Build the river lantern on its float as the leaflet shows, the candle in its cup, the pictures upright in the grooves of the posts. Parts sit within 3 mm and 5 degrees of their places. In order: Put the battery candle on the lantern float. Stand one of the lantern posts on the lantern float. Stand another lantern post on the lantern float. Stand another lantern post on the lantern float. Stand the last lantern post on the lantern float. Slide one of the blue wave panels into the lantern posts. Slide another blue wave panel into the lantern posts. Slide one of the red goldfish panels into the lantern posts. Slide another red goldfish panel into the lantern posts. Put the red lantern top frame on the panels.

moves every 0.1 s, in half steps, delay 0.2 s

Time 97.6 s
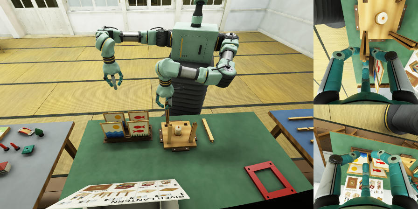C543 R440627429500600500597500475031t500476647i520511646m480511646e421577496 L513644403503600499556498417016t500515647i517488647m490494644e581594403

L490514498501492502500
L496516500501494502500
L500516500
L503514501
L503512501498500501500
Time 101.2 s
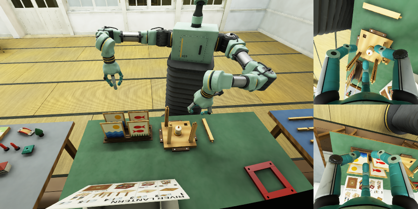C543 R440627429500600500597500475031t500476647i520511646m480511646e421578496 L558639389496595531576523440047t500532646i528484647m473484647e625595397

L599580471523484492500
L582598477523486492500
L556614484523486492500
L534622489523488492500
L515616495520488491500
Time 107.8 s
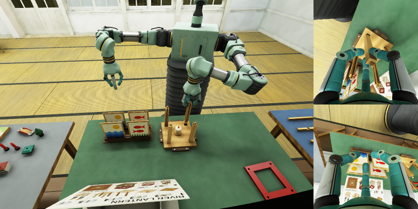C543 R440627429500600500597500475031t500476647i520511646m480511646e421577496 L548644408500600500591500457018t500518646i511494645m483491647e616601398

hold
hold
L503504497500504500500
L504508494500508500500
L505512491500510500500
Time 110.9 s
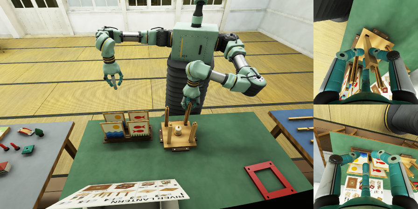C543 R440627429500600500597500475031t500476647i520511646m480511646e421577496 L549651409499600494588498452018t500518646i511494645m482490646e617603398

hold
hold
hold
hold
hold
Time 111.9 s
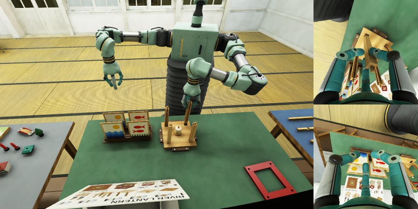C543 R440627429500600500597500475031t500476647i520511646m480511646e421577496 L549647409499600494588498452018t500518646i511494645m483490646e617602398

L504516500m504502499
L503512501
L501512502
L499514503499500498500
L498518505498500496500
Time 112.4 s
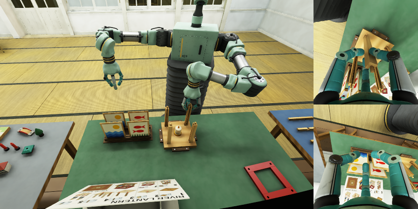C543 R440627429500600500597500475031t500476647i520511646m480511646e421577496 L550652408499600494588498452018t500518646i511494645m483490647e618605398

L498518505m502504499e487496499
L500512504497500497500
hold
hold
hold
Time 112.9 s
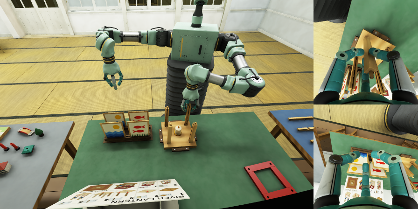C543 R440627429500600500597500475031t500476647i520511646m480511646e421577496 L549656408501600493588496452017t500518646i511494645m484490647e617605398

L501486502
L501474502
L501464502
L503466503
L503476503
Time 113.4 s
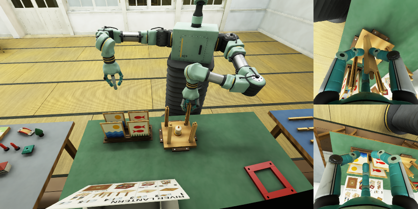C543 R440627429500600500597500475031t500476647i520511646m480511646e421577496 L549654408501600492588495452017t500518646i511494645m484490647e616604398

hold
L503494501
hold
hold
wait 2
L502496504
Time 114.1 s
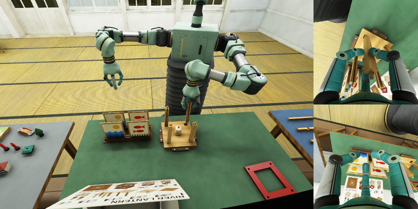C543 R440627429500600500597500475031t500476647i520511646m480511646e421577496 L549650408501600493588495452017t500518646i511494645m484490647e616601398

hold
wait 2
Lm502505498
hold
hold
L500504500500496500500
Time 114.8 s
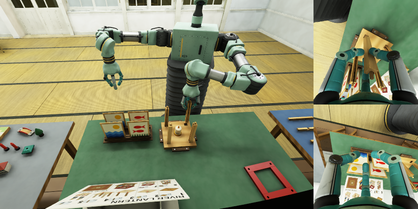C543 R440627429500600500597500475031t500476647i520511646m480511646e421577496 L549650409501600493588495452017t500518646i511494645m483490647e616601398

L497510499500492500500
L496514500500490500500
L496514500501490502500
L498516501
L501516502
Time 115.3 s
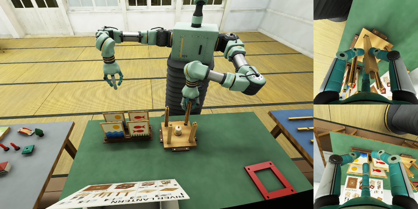C543 R440627429500600500597500475031t500476647i520511646m480511646e421577496 L548652408502600493589495456017t500518646i511494645m483491647e615602398

L501516502
L503514501
L503512501
L505514502501500502500
L509516500500500504500
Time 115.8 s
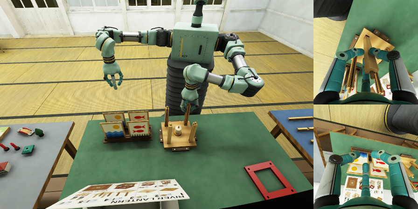C543 R440627429500600500597500475031t500476647i520511646m480511646e421577496 L547656408501600493590496457017t500518646i511494645m483491647e615605398

L513516499501500506500
L511512500501500506500e519510503
hold
Lt500498500m503503498
hold
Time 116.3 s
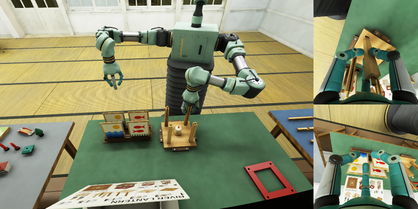C543 R440627429500600500597500475031t500476647i520511646m480511646e421577496 L549659408498600493591499458017t500518646i511494645m483491646e618608399

hold
L503486501
L503474501
L503464501
L503464501
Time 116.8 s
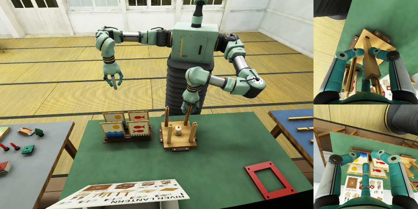C543 R440627429500600500597500475031t500476647i520511646m480511646e421578496 L549658408498600494591499457018t500519647i511494645m484491646e619607399

L501474502
hold
hold
hold
Lt500496498m502502499
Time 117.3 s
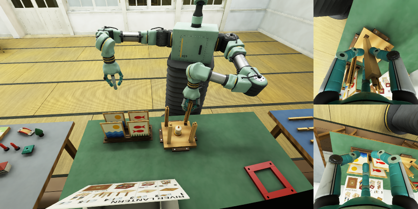C543 R440627429500600500597500475031t500476647i520511646m480511646e421577496 L549653408498600494591499457018t500519647i511494645m484491646e618604398

hold
hold
L507504501
L510510502
L512514501
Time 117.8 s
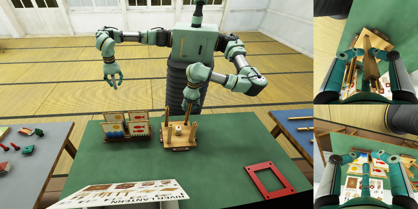C543 R440627429500600500597500475031t500476647i520511646m480511646e421578496 L549653408498600494591499457017t500518646i511494645m483490646e618604398

L510514502
L507516501
L505516502
L503516501
L503512501
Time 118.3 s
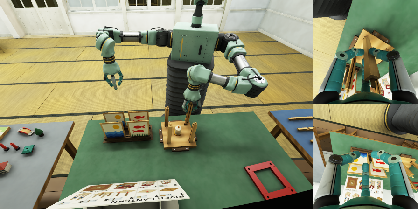C543 R440627429500600500597500475031t500476647i520511646m480511646e421578496 L550656408498600494590499457017t500518646i511494645m483490646e620606398

L501512502499500498500
L499514503
L495516502499500494500
L493518503499500492500
L493512503499500492500
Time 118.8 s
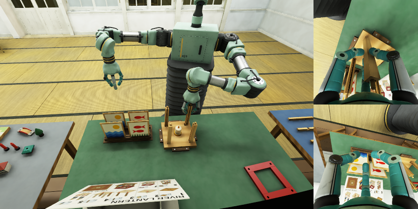C543 R440627429500600500597500475031t500476647i520511646m480511646e421578496 L550660408499600493590498457017t500518646i511494645m484490646e619607399

hold
L501500502
hold
hold
L503486501
L501474502
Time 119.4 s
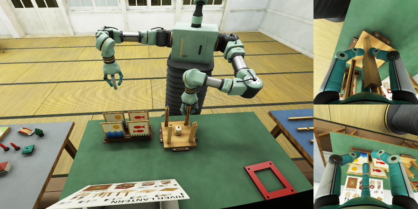C543 R440627429500600500597500475031t500476647i520511646m480511646e421578496 L549662408503600493590494458017t500518646i511494645m483490646e616608399

L501464502
L502466504
L503476503
hold
L503494501
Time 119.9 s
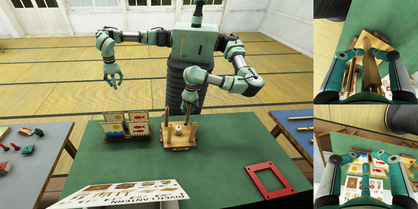C543 R440627429500600500597500475031t500476647i520511646m480511646e421577496 L548657408503600493590494458017t500518646i511494645m483490646e615605398

hold
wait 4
L503504501499502503500
L504512500499504507500
L504520500500504509500
L506522499500504509500
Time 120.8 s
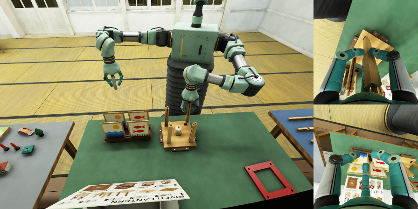C543 R440627429500600500597500475031t500476647i520511646m480511646e421578496 L548657408503600493590494457017t500518646i511494645m483490646e615604398

L504516500
hold
hold
hold
hold
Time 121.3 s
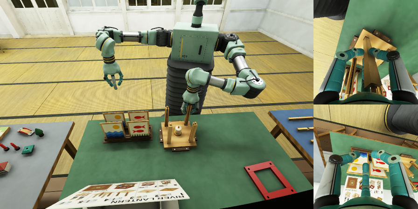C543 R440627429500600500597500475031t500476647i520511646m480511646e421578496 L549660408498600492589499455017t500518646i511494645m483490646e619608399

hold
hold
L503498501
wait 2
L503500501
L503502501
L503504501
L503506501
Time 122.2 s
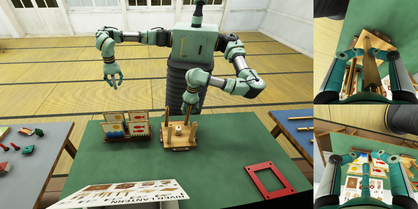C543 R440627429500600500597500475031t500476647i520511646m480511646e421578496 L549661408498600492589499455017t500518646i511494645m483490646e619608399

L503506501
L503508501
L503504501498500501500
hold
hold
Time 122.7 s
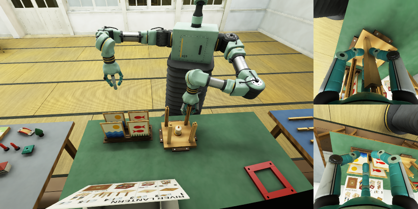C543 R440627429500600500597500475031t500476647i520511646m480511646e421578496 L549663408498600492589499455017t500518646i511494645m483490646e619609399

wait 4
L503504503
L503510503
L503514503
L503512501
Le497496499
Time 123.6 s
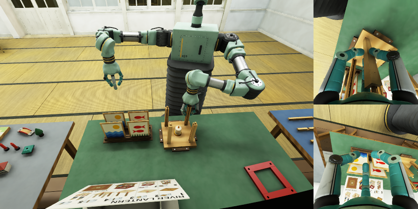C543 R440627429500600500597500475031t500476647i520511646m480511646e421578496 L549663408497600492589499455017t500518646i511494645m483490646e619610400

hold
hold
hold
hold
R502498490500508500500 L503500501t500499500m501502500
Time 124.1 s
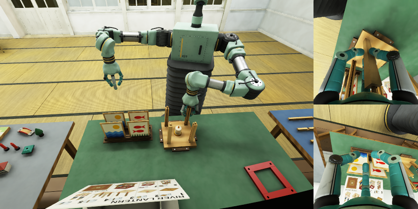C543 R440627429500600500597500475031t500476647i520511646m480511646e421578496 L549665408498600492589498455017t500518646i511494645m483490646e619610399

R504502479500516500500 Lt500501500m501500500
R503506459500528500500 Lt500502500i501499500m499499500
R502508446500536500500 L503496501t500503500i503498500m498499500
R503512437500542500500 L503474501t500504500i504498500m496498500
R501512434501546502500 L501448502t500508500i510494501m493496500
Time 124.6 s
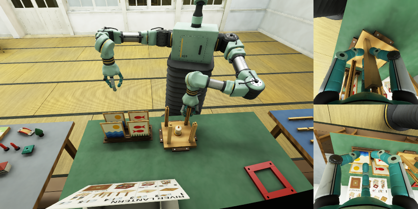C543 R440627426500600500595500468031t500476647i520511646m480511646e422578493 L549666408498600492589498455019t500519646i511494645m483489647e619610400

R503514433499548503500 L501416502t500509500i512493501m492496500
R502512431498548501500 L502398504t500507500i511494501
R503514433498548501500 L503386503i507496501
R502514431498548501500 L505384502t500502500
R502514431498548501500 L518390496502500499500
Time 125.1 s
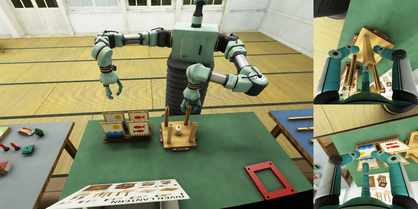C543 R440630412500600501580500440031t500476647i520511646m480511646e426579481 L549655408497600492589499455040t500529646i523487646m475485646e619603398

R502514431498548501500 L540404491
R503514433500548500500 L576430479504500498500
R503516433501548502500 L607458469504500498500
R503516433499548503500 L628480462504500500500
R503520433499548503500 L636492461506500499500
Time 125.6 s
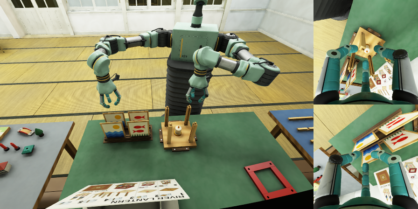C543 R439634396501600501552500414031t500476647i520511646m480511646e432582467 L556633405498600493589499455045t500531646i526485646m474484647e623588397

R503526437498548501500 L636494461
R501530443498546501500 L634496462505500498500
R501532458498540501500 L634496462
R502530471498532501500 L634498462505500498500
R502522486498522501500 L632498462
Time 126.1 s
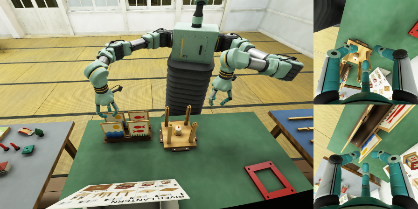C543 R439640382500600501520501402031t500476647i520511646m480511646e442585454 L584632397498600496589500455045t500531646i526485646m474485647e651586403

R502514495 L629498464504500498500
R500504500498506501500 L613498469504500498500
R501500502 L591498474
L556498484
hold
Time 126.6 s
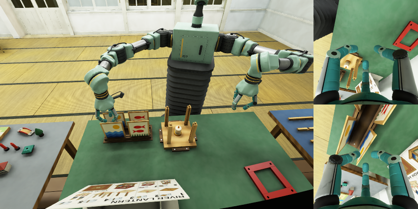C543 R439644379500600500507500400031t500476647i520512646m480511646e446588450 L610632389499600500589501455045t500531646i526485646m474485647e673584416

hold
L501498502
hold
hold
hold
hold
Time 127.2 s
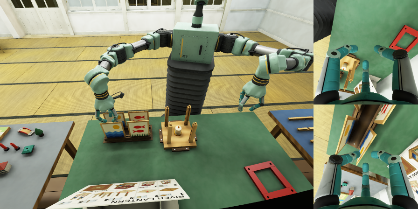C543 R439644379500600500507500400031t500476647i520511646m480511646e446588450 L615632387499600500589501455045t500531646i526485646m474485647e677584420

L498498505
R500498504
hold
hold
hold
R500512504t500505499i497498500m503498500
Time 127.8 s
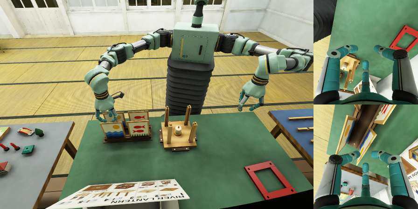C543 R439644379500600500507500400031t500476647i520511646m480511646e446588450 L615632388499600500589500455045t500531646i526485646m474485647e677584420

R500526504t500506499i496498500m504498500
R500544504502500499500t500506500i496498500m504498500
R499550503t500504500i496498500m504498500
R499546503t500504500i496498500m504498500
R500538504t500505500i496498500m504498500
R500522504i496498500m504498500 L501496502
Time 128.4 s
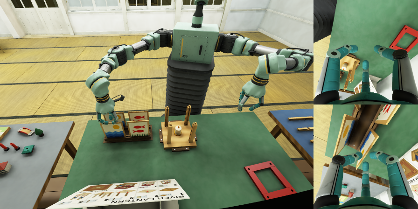C543 R439650379500600500507500400020t500483647i516509646m484509647e446591450 L615632388499600500589501455045t500531646i526485646m474485647e677584420

Rt500504500i496497500m504498500
Rt500505500i496497500m504497500
Rt500505500i496497500m504497500
Rt500499500i499500500m505497500
Rm505497499
